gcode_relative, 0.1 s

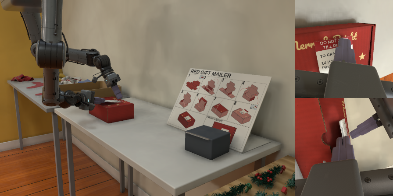R 304 -23 97, 94 26 -20, 20 1 98, 0. L 407 -24 106, 24 -43 -87, -23 -90 37, 0. Base. Camera -269 -1239 392, 57 80 -21, 82 -58 0

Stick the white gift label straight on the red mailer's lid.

T1 G91 G1 X0.0 Y0.0 Z0.0 A0.0 B0.0 C0.0 S0.5
T2 G91 G1 X-0.7 Y0.0 Z-3.4
